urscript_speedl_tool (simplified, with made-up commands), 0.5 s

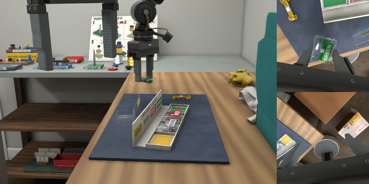R -86 71 458, 0 100 0, -64 0 -77, 110. L 13 234 1021, -1 100 0, -63 0 -78, 50. Camera 1138, -1 27 96, 100 2 0

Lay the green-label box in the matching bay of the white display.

right: speedl(in_tool([0.000, 0.000, 0.000, 0.00, 0.00, 0.00]), a=5)
right: rq_move(0)
left: speedl(in_tool([0.101, 0.008, 0.000, 0.01, 0.01, -1.48]), a=5)
left: rq_move(147)
